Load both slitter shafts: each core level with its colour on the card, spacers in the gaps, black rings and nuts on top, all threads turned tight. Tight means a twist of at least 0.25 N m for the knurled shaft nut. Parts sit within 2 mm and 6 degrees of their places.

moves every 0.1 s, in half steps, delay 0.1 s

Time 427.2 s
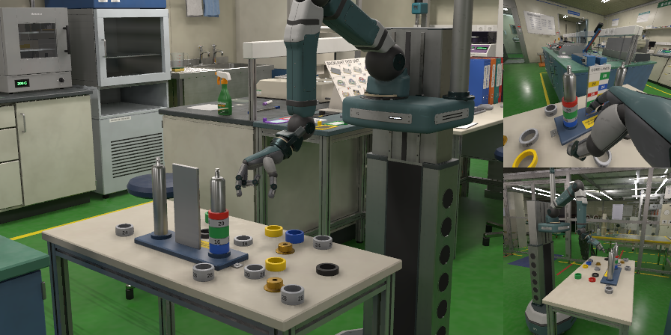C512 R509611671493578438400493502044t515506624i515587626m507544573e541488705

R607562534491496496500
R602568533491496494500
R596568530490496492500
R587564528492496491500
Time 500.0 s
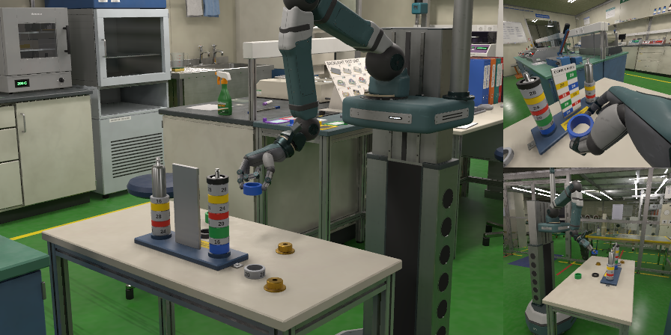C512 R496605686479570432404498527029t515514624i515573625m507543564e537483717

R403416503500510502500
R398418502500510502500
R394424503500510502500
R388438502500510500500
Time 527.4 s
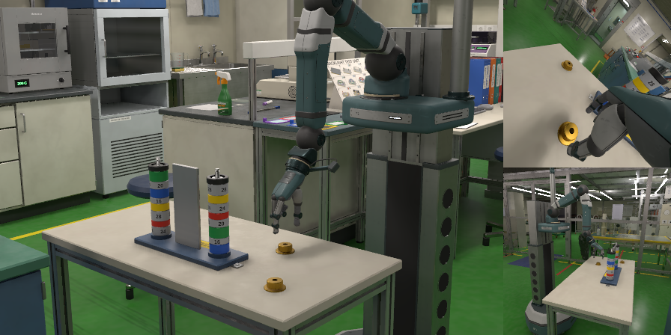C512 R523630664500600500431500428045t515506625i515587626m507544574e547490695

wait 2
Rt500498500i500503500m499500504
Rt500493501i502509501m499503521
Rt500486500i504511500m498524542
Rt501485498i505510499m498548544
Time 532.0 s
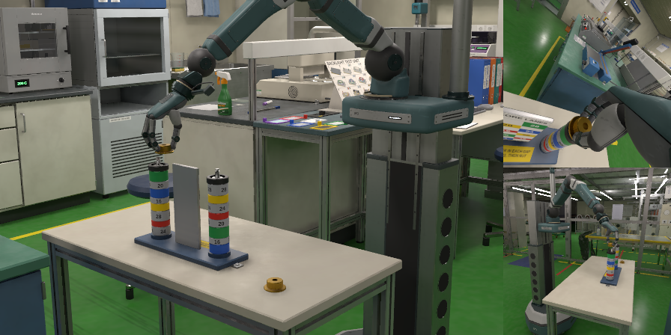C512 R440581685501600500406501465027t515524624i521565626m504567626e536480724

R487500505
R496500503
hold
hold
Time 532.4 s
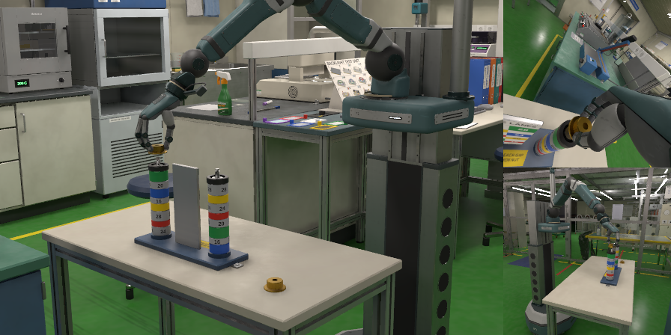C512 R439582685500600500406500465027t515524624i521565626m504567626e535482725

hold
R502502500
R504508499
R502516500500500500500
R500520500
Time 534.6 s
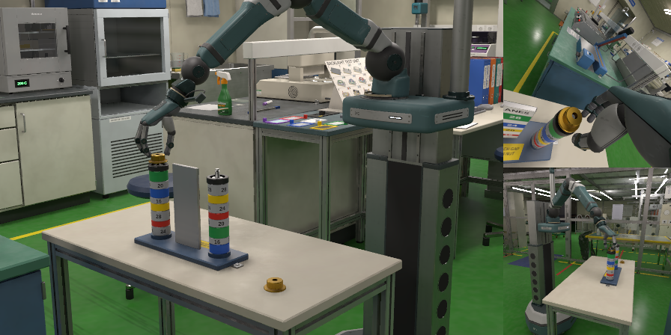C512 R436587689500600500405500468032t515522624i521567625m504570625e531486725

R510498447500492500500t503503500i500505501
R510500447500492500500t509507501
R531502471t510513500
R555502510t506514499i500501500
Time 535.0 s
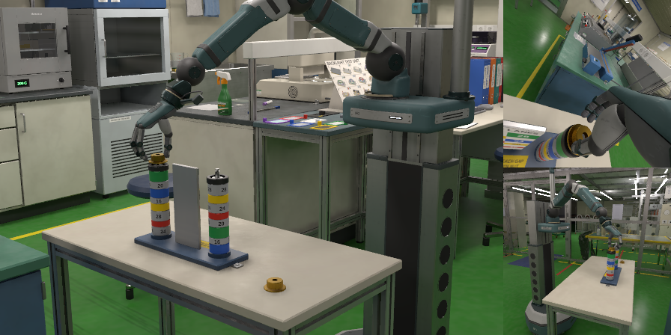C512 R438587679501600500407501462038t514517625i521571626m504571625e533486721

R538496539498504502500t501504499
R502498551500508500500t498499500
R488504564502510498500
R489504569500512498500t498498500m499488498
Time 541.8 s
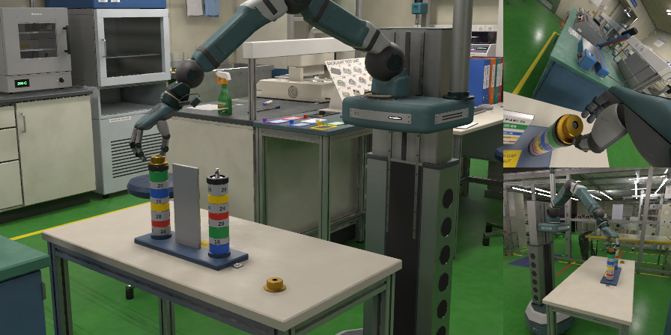C512 R436588686500600500406501466037t508518624i521569625m504570625e531487724

R515500450500494500500t510508500i500502500
R541500480498496502500t510514500
R553500520t506512499
R527496544500506500500t500502500
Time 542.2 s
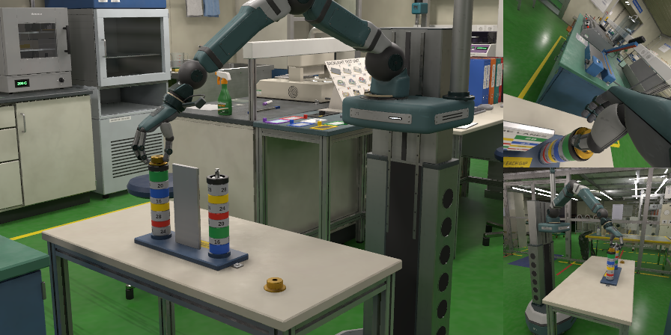C512 R444588681499600500408499462032t518525624i521571625m504573626e535483722

R494500554500510498500t498498500
R489504567502512498500m499490498
R486504562502510498500t498498500m499488497
R462502522i498489499m500491497
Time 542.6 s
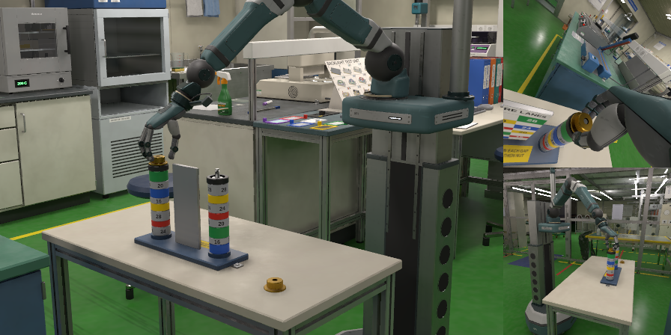C512 R441588691500600500405500468038t516523624i522580626m504571625e534482726

R451502477500500500500i499488499m500499500
R475504456500494500500i500495499m500502501
R505502452502488502500i501500500
R513498442507480503500t506504500i500502500
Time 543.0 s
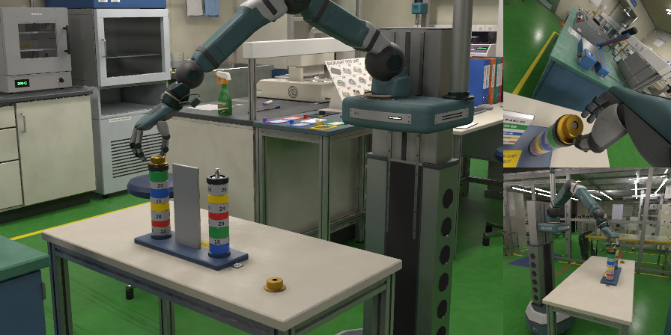C512 R436589686500600500406500466037t508518624i521569625m504570625e531487724

R519500449509478504500t510508500
R544500483509478506500t510513500
R556500524511482506500t505511499
R525496546512488508500t500502500
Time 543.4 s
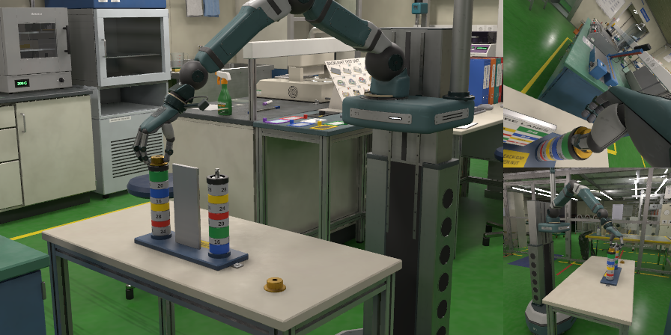C512 R443589680496600507413500451033t517523624i521571625m504570625e535483722

R488502553511492506500t498499500
R474504566511494506500t497497500m499490498
R472502556511494506500m499488497
R461504508509488504500i499489499m500492498
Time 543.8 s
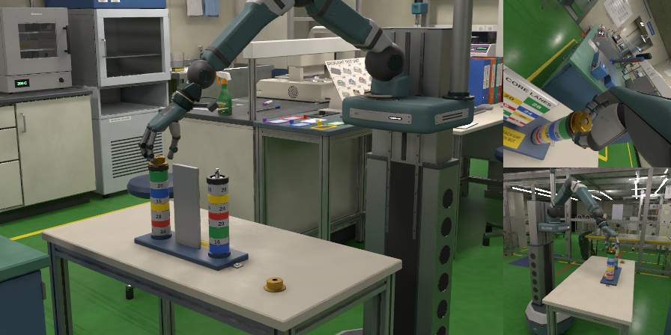C512 R441588690489598515416499445039t516523624i522581626m504572626e534482725

R460504461509484504500i499488499m500499500
R488504449505486503500i500496500m500502501
R517500464500492502500i500501500
R520498480t505505500
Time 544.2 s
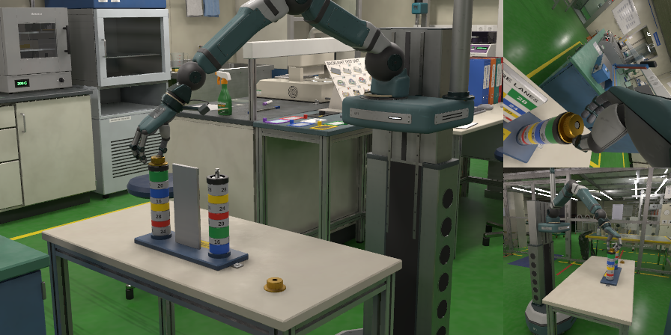C512 R437589684485597518422500437038t509517624i521569625m504570625e532487722

Rt508508500
R498498492500500500500t508510500
R497498496t507512499
Rt507514499
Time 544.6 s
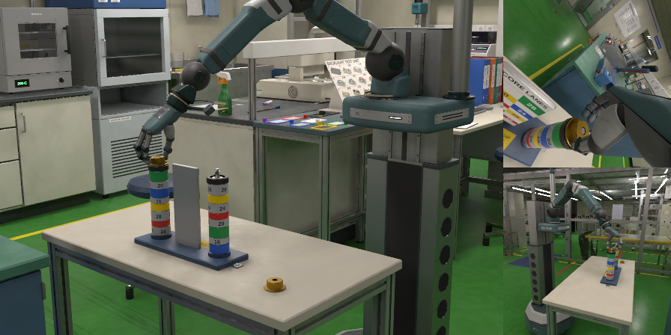C512 R438589683485597518423500436042t513514625i521571625m504571625e533486722

Rt506515498
R495500497t505517498
Rt504518497
Rt503519497
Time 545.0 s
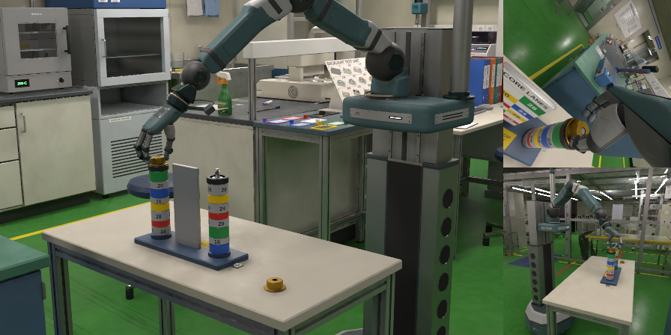C512 R438589683485597519423501436040t517516625i521571625m504571625e533486722

R499500484t502520497
R505500462498496500500t501520496
R522500475t501521496
R542500514t499518496
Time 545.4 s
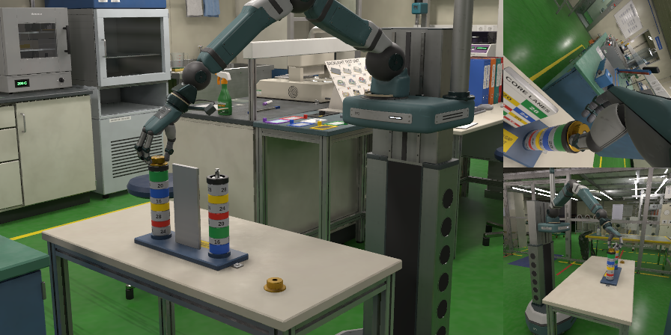C512 R441589679485597518424500435025t519531623i521571625m504571625e534486720

R535498542500504500500t497501500
R501498545500506500500t497489502
R475502548500510500500t497487503
R469502561500512500500t498490502m499490498
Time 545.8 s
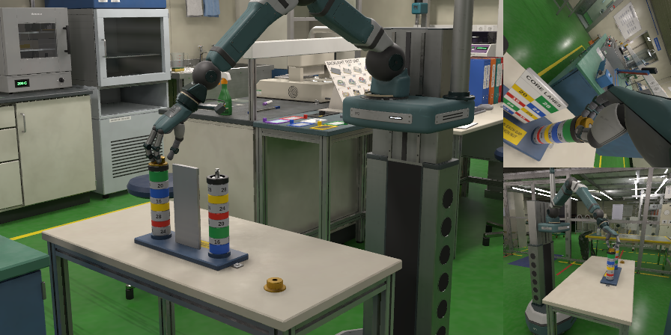C512 R443589685485597518423500437031t516530623i521572625m504579627e535482723

R469500541m500489497
R466502492500500498500i497489499m500493498
R479502457500494498500t500499500i498488499m500499500
R503500455500494500500i500496500m500502501
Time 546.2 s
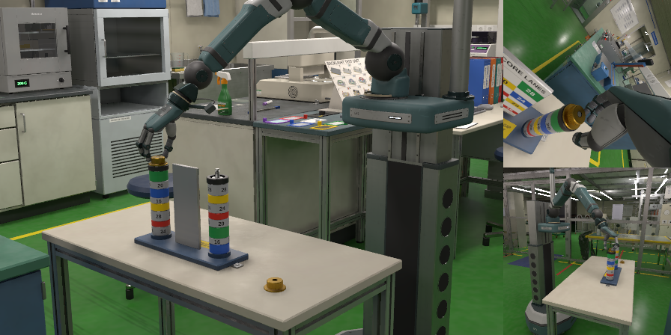C512 R437589688486597518421500439032t515523624i521571625m504569624e532486723

R515498473500494502500i501500500
R511498486t508505500i501502500
R504498491t507508499i500502500
Rt505509499
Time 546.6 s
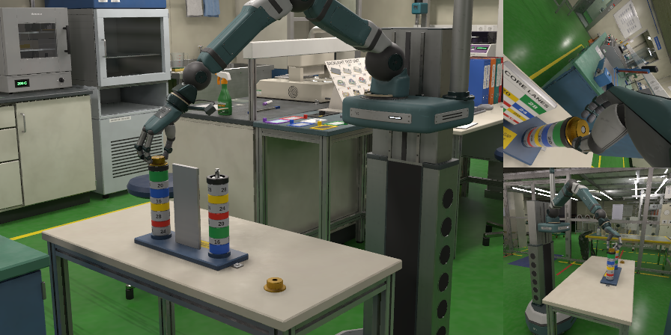C512 R439589683485597518423500436039t513517625i521570625m504571625e533486722

R498500498t504507499i500499500m500499500
R501500504500502500500t502504500i500496500m500495500
R507502513t501503500
R507502515500504500500i500496500m500495500
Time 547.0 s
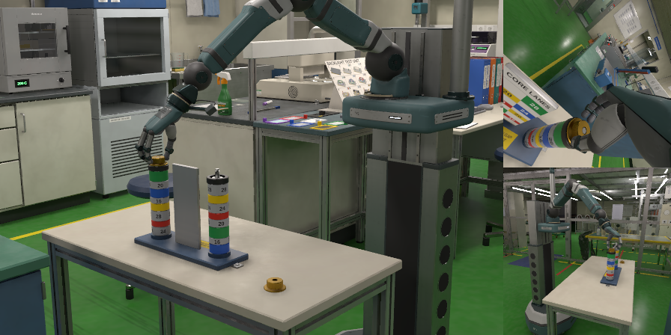C512 R439589683485597518423500436035t515518625i521568625m504568625e533485722

R504500511i500496500
R502500508498504498500t500506499i500497499m500497499
R499500506497506496500t501515497i499492498m500494498
R499500506493512493500t502524493i499485495m501490496
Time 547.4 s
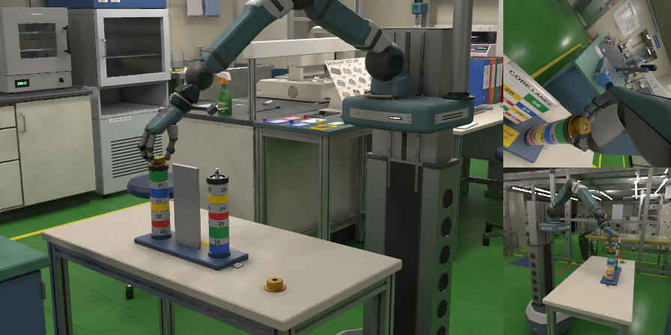C512 R440589684486597517421500438031t515523624i521568626m504568626e534484722

R499500506488520492500t502527491i499481493m501488495
R498498509484526489500t503525492i499482494
R496498509482530489500
R496498511480532490500
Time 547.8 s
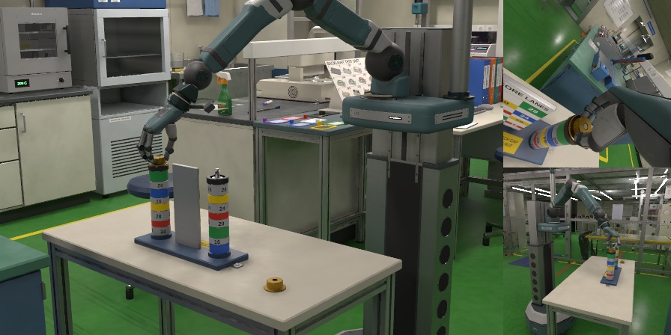C512 R440589684494599510413500451027t513525624i522566625m505568625e533485723

R498498511480534490500t506525492m500488496
R498500511478534490500t507525492
R498500511478534492500
R498500511478532494500t511525492
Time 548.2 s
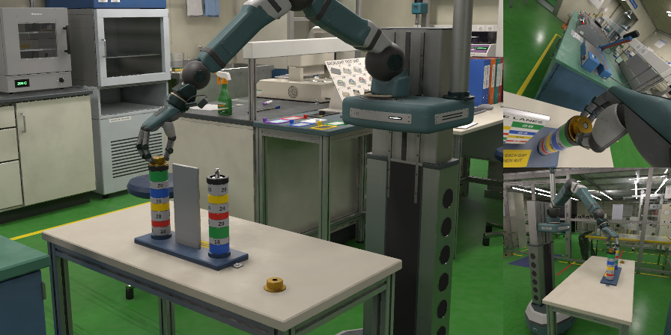C512 R440589685501600495404500472026t509526623i522566625m504568625e533485724

R500500510479530496500
R500500510481528498500t514525492
R500500508483522497500
R500500508489516498500t517525492i498483494
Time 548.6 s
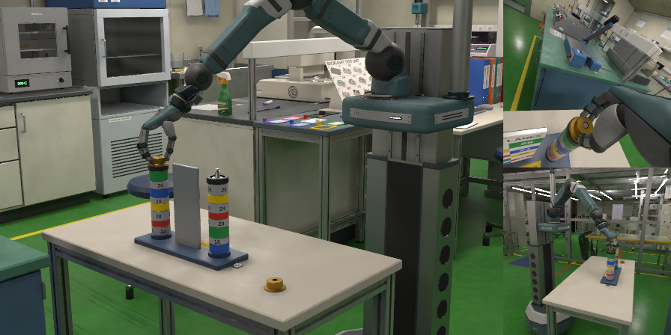C512 R440589685501598479400500493025t513527623i522565625m504568625e533484725

hold
Rt507524492
hold
R500500510t505522493i498485495
Rt502511498i499493498m500494499
R500498510t500499500i500501500m500501500
R500498510498504498500t500498500i500502500m500502500
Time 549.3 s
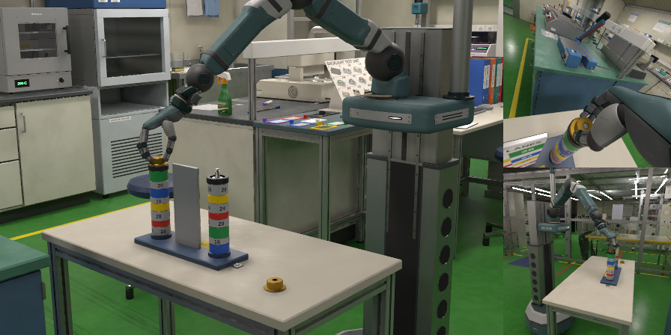C512 R440589685501597477400500495026t517526624i522565625m504568625e533484725

Rt500497500i500503500m500503500
hold
Rm500501500
R510500488506490501500
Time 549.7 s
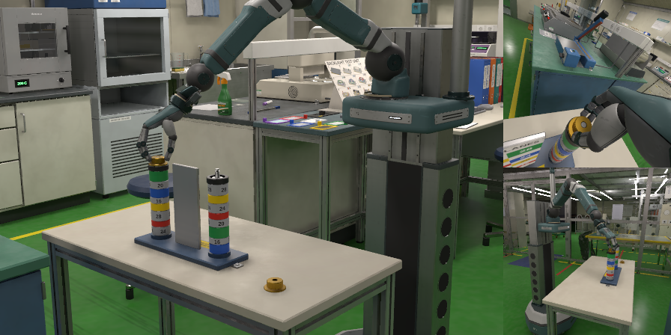C512 R440589686501597476400500497033t517523624i523569625m504571626e533484725

R526500466515476501500i499498499
R524500479519470502500
R511500512521474502500i500498499m501494498
R502500542521480504500t500501500m500490498
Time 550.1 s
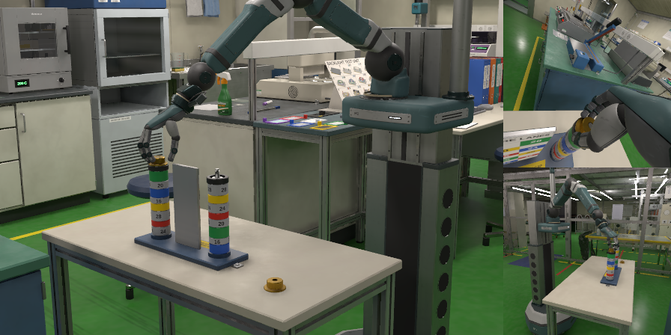C512 R443589683502599487402499481036t517523624i522568625m504579627e534483724

R500502563519482504500m500487497
R483502548520478506500i498497500m500486497
R456502513520474506500i495492499m500484496
R459502490520470506500i494488499m500485496
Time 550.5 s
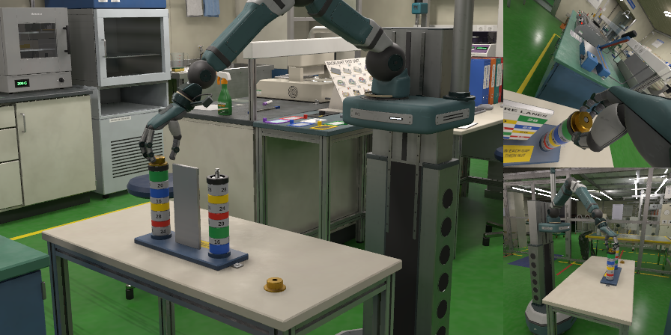C512 R440589688498600502407499463035t517524624i526575626m504572625e532485725

R493500465520466508500i496492499m500499500
R518498470518468511500t500503499i499501500m500505502
R523500491517472513500t502506499m500507502
R513500506512480510500t503507499i501504500
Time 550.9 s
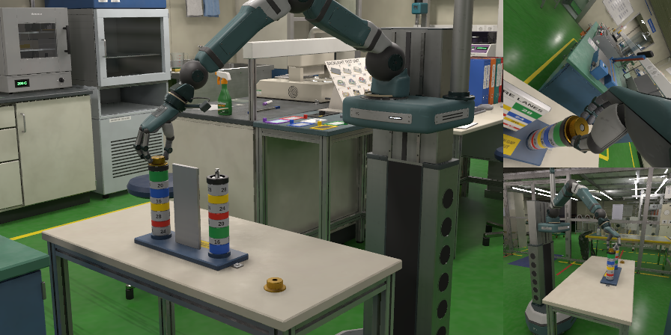C512 R439589684490598515418500443033t515520624i522566625m504568625e533485722

R507500505t502505499
Rt501501500
R500500502
hold
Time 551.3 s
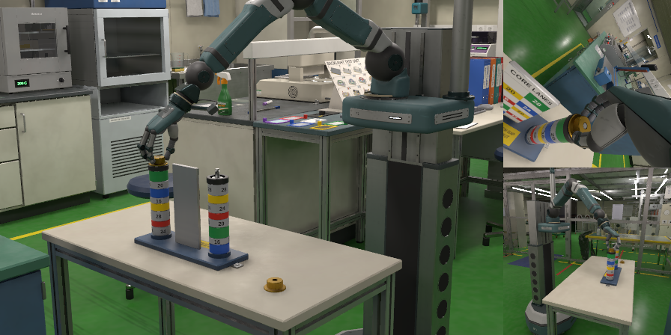C512 R440589685486597518422500437032t517524624i522570625m504571625e534484722

Rt500499500i500498500
R500500502t498502501i499501501
hold
R499502504t498503501i499502500
R498502502t499505500
Rt500506499i499493499m500498500
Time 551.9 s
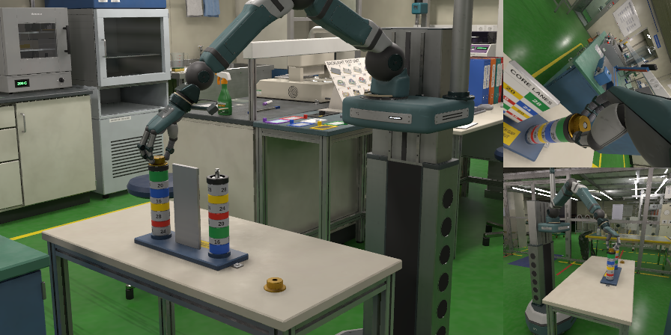C512 R440589685486597518422500437032t515526625i521572626m504572625e534484723

R500498500498504498500t501516495i499486497m500494498
R498498500495508497500t502526491i499481495m500490497
R498498502491516494500t503527490i499480494m500490497
R498498502486522491500t503528490m500490497
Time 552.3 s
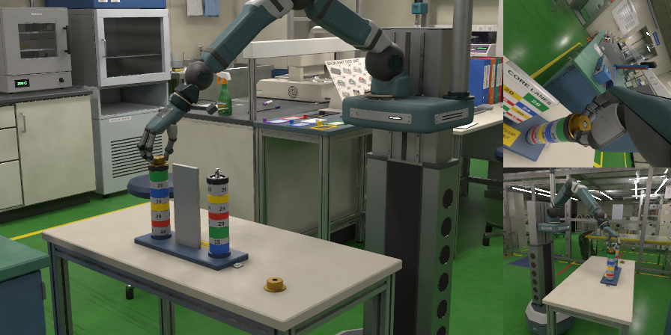C512 R440589685488598516419500441027t515528624i521570625m504570625e533484723

R496498501482528489500i499480494
R496498503480530490500t505527490
R497498505480532490500t508528489
R495498505480532492500
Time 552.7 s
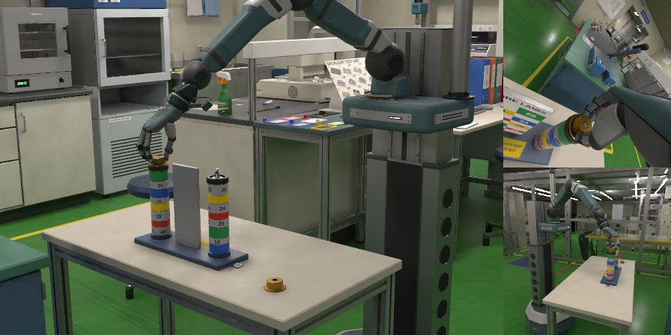C512 R440589685499600502408500462026t510528624i521568625m504569625e533485724

R495498507478532492500
R497498507478532494500t513528490i499483495
R497498507479530496500
R498498509479528496500t516528490
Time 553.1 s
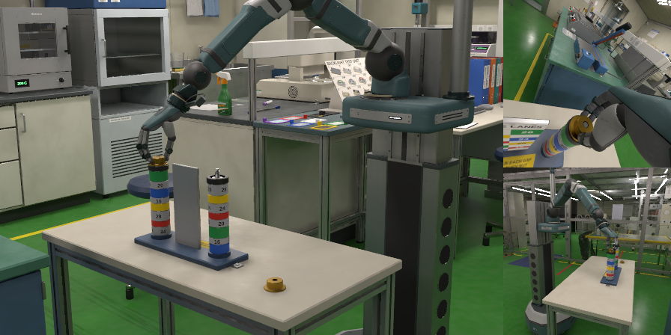C512 R440589685502599487401500483025t506528623i523567625m504569625e533484724

R497498507483524497500t518528490
R497498507487518498500
R499500506492510500500t521528490
R499500504
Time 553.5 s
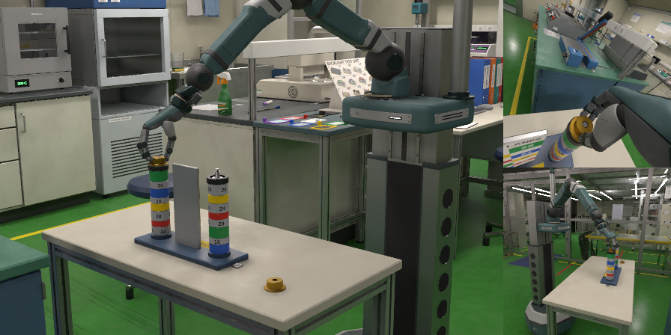C512 R440589685501597478400500495025t505529623i523567625m504569625e533484725

Rt523529489i497483494
hold
Rt517521494i498487496m500493498
Rt505506499i499496499m500498499
R497502505t500499500i500501500m500501500
Rt500497500i500504500m500503500
R499498504t502494500i500506500m500506500
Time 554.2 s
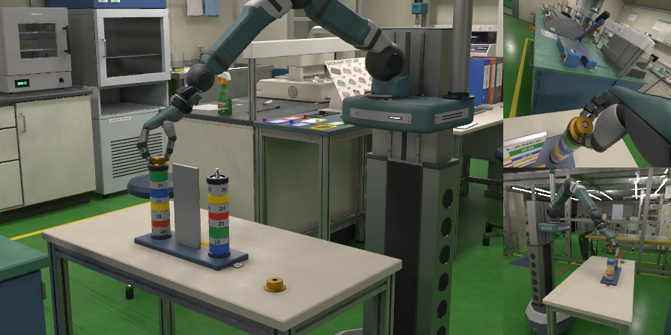C512 R440589685501597477400500496028t503527623i523568626m504570625e533484725

R499486504t507487501i499511500m500512501
R500472502t510488501i498507499m500509500
R506466487502496500500t508494501i498504500m500502500
R511474461504492497500m500497500
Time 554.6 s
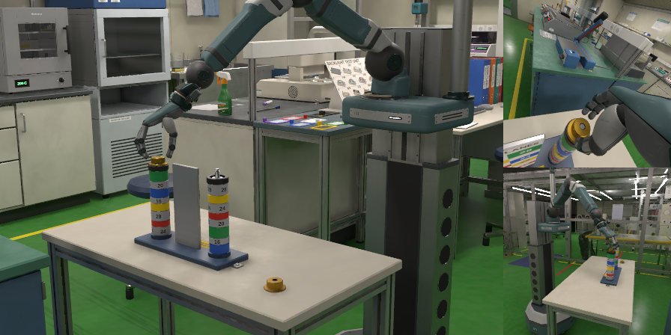C512 R440585685501597477400500496049t511515624i522578625m504581625e535481725

R519500431505484495500
R528526405507478495500t501501500
R535542389507474496500
R542550382507472496500
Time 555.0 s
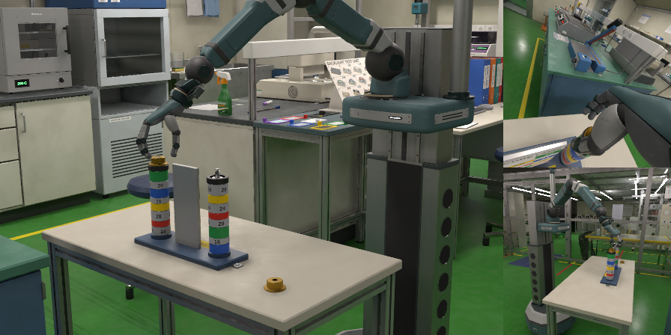C512 R445587669507598482402504483048t514515624i521578626m504577625e535486717

R550552380507472496500
R556554383507472496500
R566554389506470501500
R575556395507470503500
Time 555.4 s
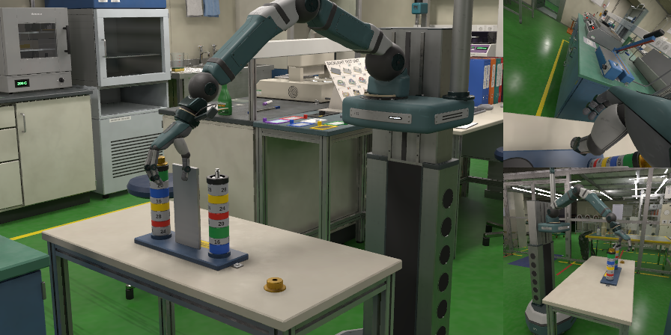C512 R456598645513599490408508462047t514516624i521578626m504577625e536496704

R585556404505470503500
R595556412505470505500
R603556423503468505500
R608556430502468508500
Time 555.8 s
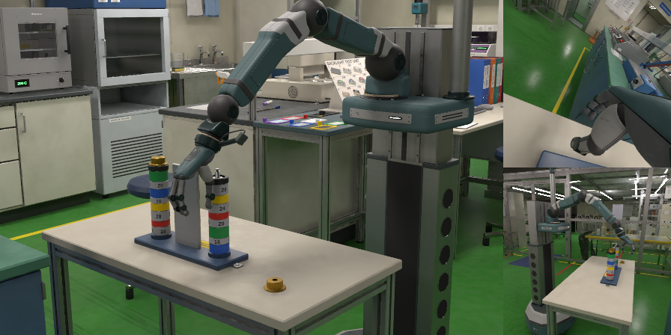C512 R474610625511599497419507442047t514516624i521578626m504577625e541503693

R612556435502468508500
R612554437500468508500
R611554443500470508500
R604548451500472508500
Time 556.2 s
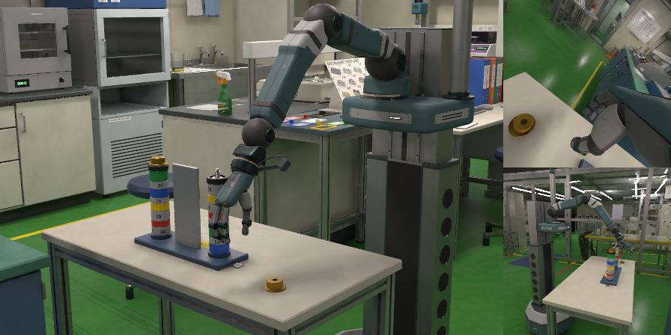C512 R500624610504600500436503423047t514516624i521578626m504577625e550507683

R584538461499476506500
R562528471499484504500
R535514483498492502500
R515506493
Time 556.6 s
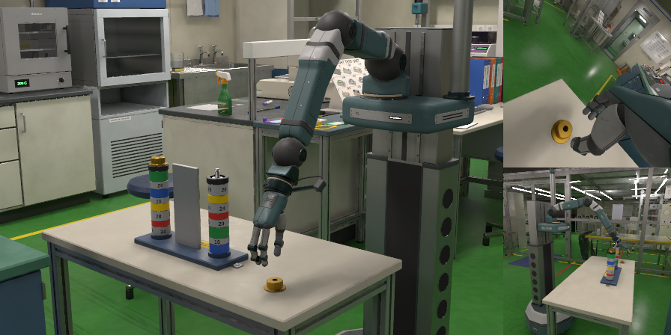C512 R513630604500600500447500415047t514516624i521578626m504577625e555510679

R505500497500498500500
hold
hold
hold
